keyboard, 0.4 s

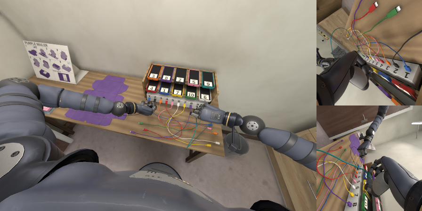R 191 473 278, -27 75 61, -92 -38 7, 4, tips 16 33 106, 19 59 108, 7 45 63, -10 43 56, -22 42 51. L -35 533 392, 49 21 84, -67 -53 52, 0, tips 22 -44 80, 18 -48 125, 6 -44 75, -10 -40 66, -22 -39 60. Base. Head 14 55. Camera 667, 0 82 57, 100 0 0

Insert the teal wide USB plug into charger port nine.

R> a7 f38 s2 k1 e4 l6 x4 thumb 0 -4 2 index -1 3 1 ring 0 -1 1 little 1 -1 1 L> d6 f1 s2
